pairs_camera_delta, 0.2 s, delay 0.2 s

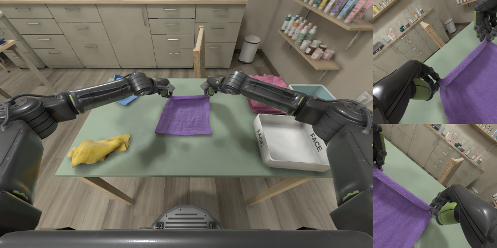R 106 -144 703, -15 45 88, -20 -88 42, 0, tips 17 44 122, 21 59 126, 4 54 124, -12 52 122, -27 53 109. L -92 -135 696, 15 46 88, -23 88 -42, 0, tips 17 -49 121, 26 -61 126, 5 -49 122, -13 -51 121, -27 -53 109. Base. Head 0 52. Camera 521, 0 -61 -79

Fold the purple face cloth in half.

R: position x=-2 y=+7 z=-35 rotation rx=+0.0 ry=+0.4 rz=-0.3 grip=+1 thumb thumb_x=+2 thumb_y=+26 thumb_z=-14 index index_x=-1 index_y=-20 index_z=-8 middle middle_x=+1 middle_y=-6 middle_z=-3 ring ring_x=+0 ring_y=+0 ring_z=+0 little little_x=+0 little_y=+0 little_z=+0 | L: position x=-1 y=+6 z=-31 rotation rx=-0.5 ry=+0.7 rz=+0.1 thumb thumb_x=+3 thumb_y=-21 thumb_z=-12 index index_x=-6 index_y=+22 index_z=-9 middle middle_x=+0 middle_y=+2 middle_z=-1 ring ring_x=+0 ring_y=+0 ring_z=+0 little little_x=+0 little_y=+0 little_z=+0
